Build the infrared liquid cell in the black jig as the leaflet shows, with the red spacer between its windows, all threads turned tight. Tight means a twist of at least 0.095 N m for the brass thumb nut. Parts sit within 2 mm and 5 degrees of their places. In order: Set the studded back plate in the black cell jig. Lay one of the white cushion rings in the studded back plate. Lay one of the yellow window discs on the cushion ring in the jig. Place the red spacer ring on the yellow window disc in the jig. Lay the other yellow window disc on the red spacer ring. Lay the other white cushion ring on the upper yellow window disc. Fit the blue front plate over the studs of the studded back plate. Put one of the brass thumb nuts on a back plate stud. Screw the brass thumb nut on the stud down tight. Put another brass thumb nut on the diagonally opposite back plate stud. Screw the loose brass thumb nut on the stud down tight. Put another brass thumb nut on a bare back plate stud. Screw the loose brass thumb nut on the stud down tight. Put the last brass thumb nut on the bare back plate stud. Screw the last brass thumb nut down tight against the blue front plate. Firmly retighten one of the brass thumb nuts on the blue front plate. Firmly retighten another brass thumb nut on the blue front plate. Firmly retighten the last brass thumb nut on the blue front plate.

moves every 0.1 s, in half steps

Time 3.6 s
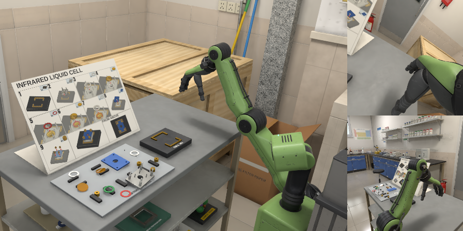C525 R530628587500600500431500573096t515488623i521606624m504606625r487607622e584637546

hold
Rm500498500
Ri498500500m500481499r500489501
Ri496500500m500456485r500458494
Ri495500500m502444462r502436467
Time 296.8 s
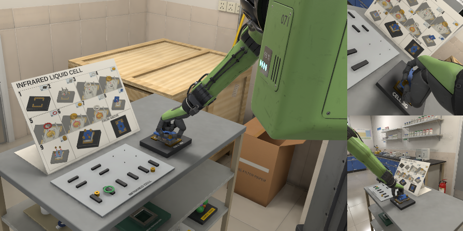C525 R509650529500600500409500542001t512535607i524557609m507544569r490542562e565545489

Rt507505497i496495497
Rt506505497i496495497
Rt505506497
Rt503500499i498500499
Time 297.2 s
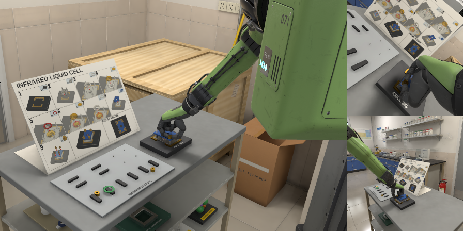C525 R509650529500600500409500542003t517534606i519559608m507544569r490542562e565545489

Rt502499499i499502499
Rt502498499i499505499
Rt500498500i501504500
Rt495499500i505502500
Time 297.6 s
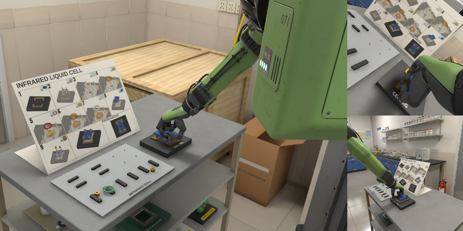C525 R509650529500600500409500542007t519532606i518563608m507544569r490542562e565545489

Rt491500500i509498500
Rt489502500i510496500
Rt493503500i506495500
Rt498505500i501494499
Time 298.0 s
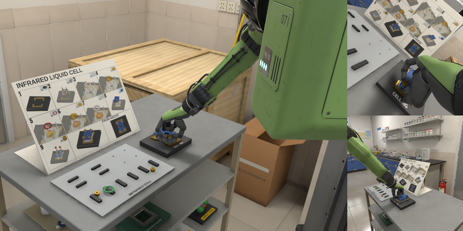C525 R509650529500600500409500542003t508534606i529559608m507544569r490542562e565545489

Rt503507499i496493498
Rt505508498i495492497
Rt505504499i496495498
Rt505504499
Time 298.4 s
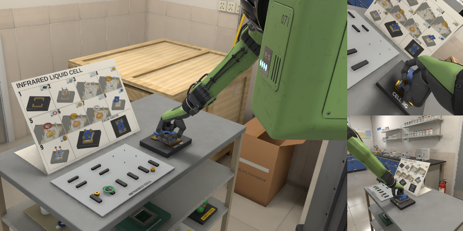C525 R509650529500600500409500542000t510537606i526556608m507544569r490542562e565545489

Rt506503498i496496497
Rt506504497
Rt507504497i496496497
Rt507504497i496495497
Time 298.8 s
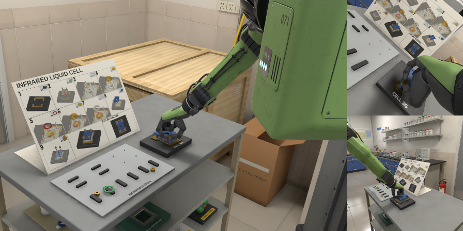C525 R509650529500600500409500542001t514535606i523558608m507544569r490542562e565545489

Ri496495497
Rt506505497
hold
Rt502499500i498501500
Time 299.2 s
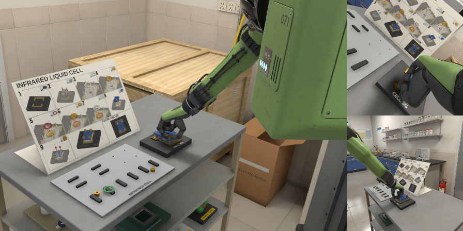C525 R509650529500600500409500542003t519534606i519559608m507544569r490542562e565545489

Rt501498500i498504500
R500500498t500497500i499505500
Rt497498500i503503500
Rt493500500i508500500
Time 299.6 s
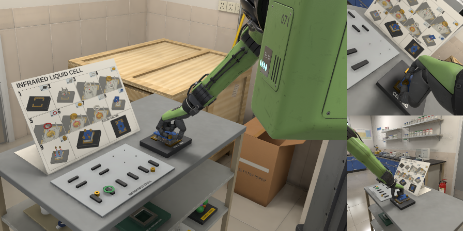C525 R509650529500600500409500542008t517531606i520563608m507544569r490542562e565545489

Rt489502500i510497500
Rt491503500i508496500
Rt496504499i503495499
Rt502506499i498493498
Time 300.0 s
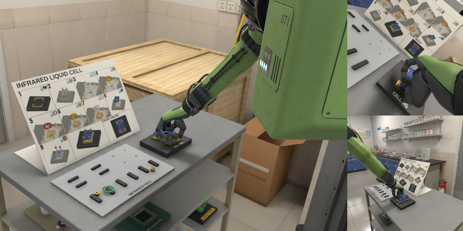C525 R509650529500600500409500542002t508535606i529558608m507544569r490542562e565545489

Rt505508498i495492497
Rt506505499
hold
Ri496495498
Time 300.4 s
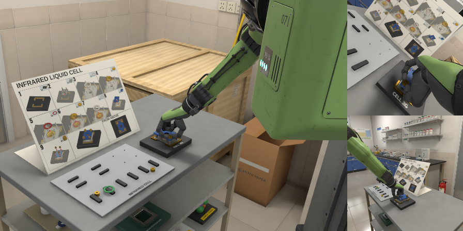C525 R509650529500600500409500542000t511537606i526556608m507544569r490542562e565545489

Rt505504498i496495497
Rt506504498i496495497
Rt507504497i496495497
Rt507505497i496495497
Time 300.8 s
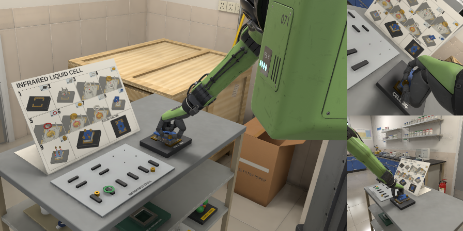C525 R509650529500600500409500542002t515534607i522558609m507544569r490542562e565545489

Rt506505497i496495497
Rt505506497
Rt502499499i498500499
Rt502498499i500503499
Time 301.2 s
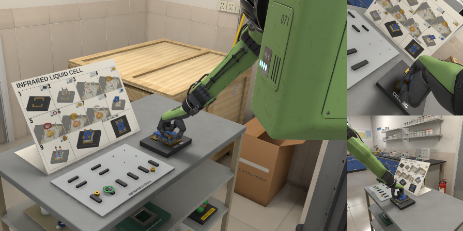C525 R509650529500600500409500542004t518533606i518559608m507544569r490542562e565545489

Rt501497500i499505500
Rt499498500i502503500
Rt494500500i506501500
Rt490502500i509498500
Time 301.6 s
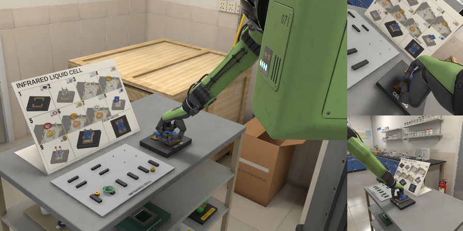C525 R509650529500600500409500542007t516531606i522563608m507544569r490542562e565545489

Rt489503500i509496500
Rt494503500i505496500
Rt499505500i500494499
Rt504507499i496492498
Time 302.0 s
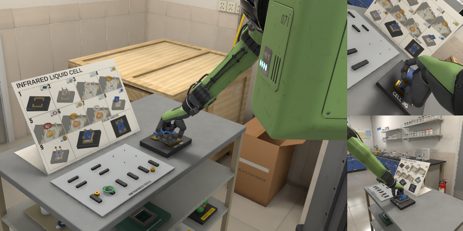C525 R509650529500600500409500542000t508536606i528557608m507544569r490542562e565545489

Rt505507498i495492497
Rt505504499i496495498
Rt505504498
Rt506503498
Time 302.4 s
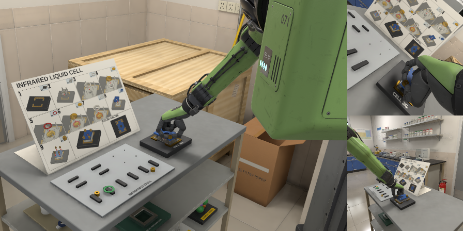C525 R509650528500600500409500542000t510536607i526556608m507544569r490542562e565545489

Rt506504498i496496497
Rt507504498
Rt507504497i496496496
Rt506505497i496495497
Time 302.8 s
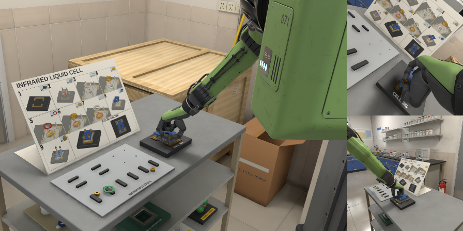C525 R509650529500600500409500542002t515535606i522559608m507544569r490542562e565545489

Rt506505497
hold
Rt502499500i499501500
Rt501498499i499504499
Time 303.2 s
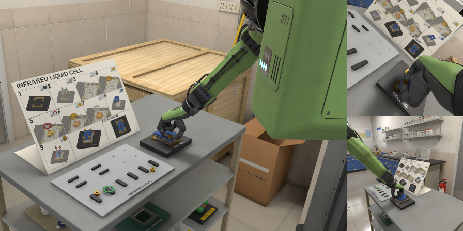C525 R509650529500600500409500542004t519533606i518559608m507544569r490542562e565545489

Rt500497499i500504499
Rt496498500i504503500
Rt491500500i508500500
Rt489502500i510497500
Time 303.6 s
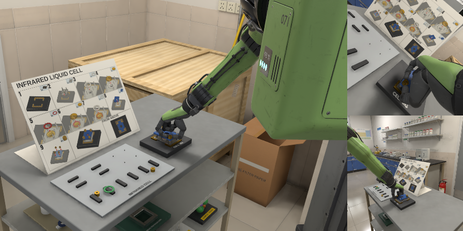C525 R509650529500600500409500542007t513532606i524563608m507544569r490542562e565545489

Rt492503500i507496500
Rt497504500i502494500
Rt503507499i498493498
Rt505508498i495492497
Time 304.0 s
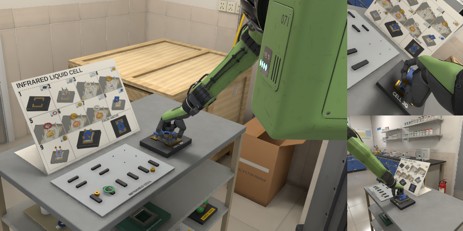C525 R509650529500600500409500542000t509537606i527556607m507544569r490542562e565545489

Rt506505499i496494498
Ri496495498
hold
Rt506504498i496496497
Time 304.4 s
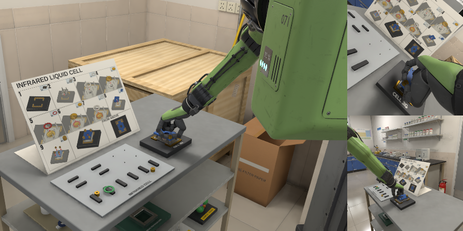C525 R509650528500600500409500542000t511536607i526556608m507544569r490542562e565545489

Rt506504498i495496497
Rt507504497
Rt506505497i496495497
Rt506505497
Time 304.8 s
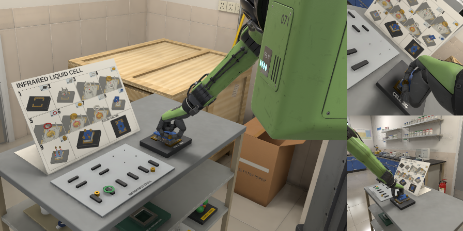C525 R509650529500600500409500542002t516534606i520559609m507544569r490542562e565545489

hold
Rt503499499i499500499
Rt502498499i499503499
Rt501497500i499505500
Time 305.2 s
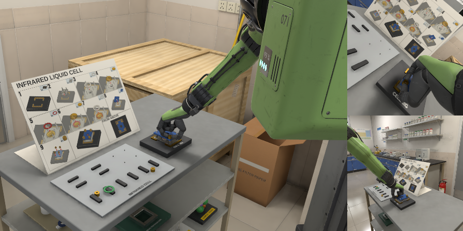C525 R509650529500600500409500542005t519533606i518561608m507544569r490542562e565545489

Rt498498500i502503500
Rt493500500i506501500
Rt490502500i510497500
Rt490503500i509496500
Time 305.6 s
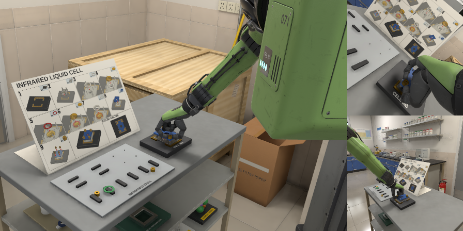C525 R509650529500600500409500542006t511532606i526561608m507544569r490542562e565545489

Rt494503500i504495499
Rt500505499i499494498
Rt505507499i496492498
Rt506506499i495493498
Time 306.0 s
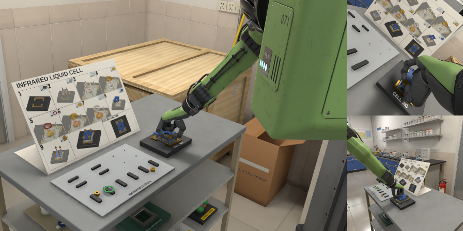C525 R509650529500600500409500542000t509537606i527555607m507544569r490542562e565545489

Ri496495498
Rt505504499
Rt506504498
Ri496496497
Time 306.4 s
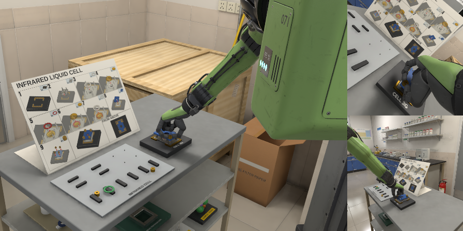C525 R509650529500600500409500542000t511536607i526556608m507544569r490542562e565545489

Rt507504497i495496497
Rt507504497i495496497
Rt506505497i496495497
Rt505506497
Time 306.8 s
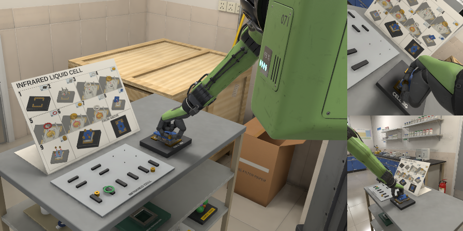C525 R509650529500600500409500542002t517534606i519559608m507544569r490542562e565545489

Rt503499500i498500500
Ri499502500
Rt502498499i499504499
Rt500498499i501504499
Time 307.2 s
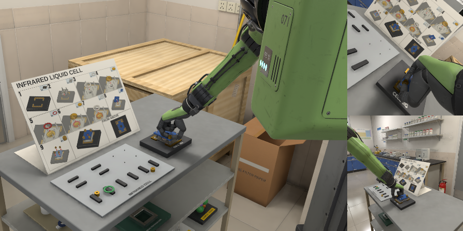C525 R509650529500600500409500542005t519533606i518562608m507544569r490542562e565545489

Rt495499500i505502500
Rt491500500i509499500
Rt489502500i510496500
Rt492503500i506495500
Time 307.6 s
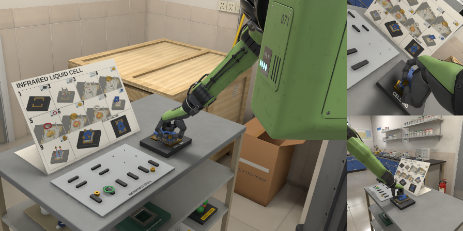C525 R509650529500600500409500542005t509533606i528561608m507544569r490542562e565545489

Rt498505500i501494499
Rt503507499i496493498
Rt505508498i495492497
Rt505504499i496495498
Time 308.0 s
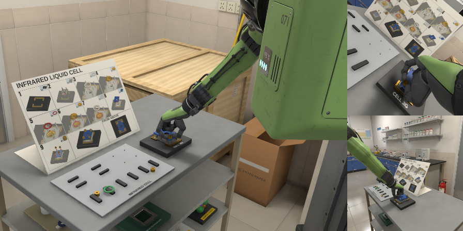C525 R509650528500600500409500542000t509537606i527556608m507544569r490542562e565545489

Rt505504499
Rt506503498i496496497
Rt506504497
Rt507504497i496496497
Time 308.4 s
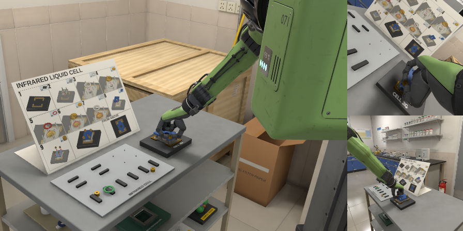C525 R509650528500600500409500542000t512535606i524557608m507544569r490542562e565545489

Rt507504497i496495497
Ri496495497
Rt506505497i497494497
hold
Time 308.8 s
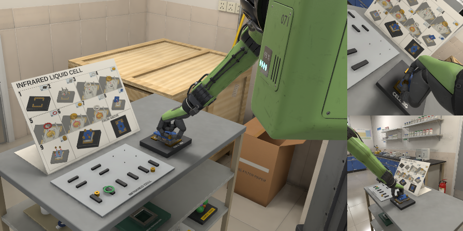C525 R509650529500600500409500542002t518534606i519559608m507544569r490542562e565545489

Rt502499500i499501500
Rt501498500i499504500
Rt501497500
Rt497498499i503503499
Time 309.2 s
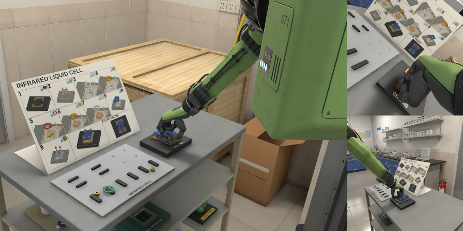C525 R509650529500600500409500542007t519532606i518562608m507544569r490542562e565545489

Rt492500500i507500500
Rt489502500i510497500
Rt490503500i508496500
Rt496504500i503495500
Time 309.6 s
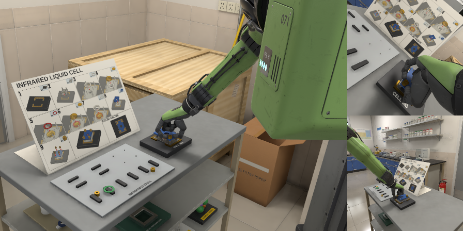C525 R509650529500600500409500542004t508533606i528560608m507544569r490542562e565545489

Rt502506499i499494498
Rt505508499i495492498
Rt506506499i496494498
Rt505504499
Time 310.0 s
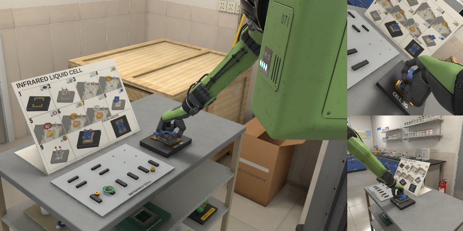C525 R509650528500600500409500542000t510537607i526556608m507544569r490542562e565545489

Ri497495497
R500502500t506503498i496495497
Rt506503497i495496496
Rt507504497i495496497
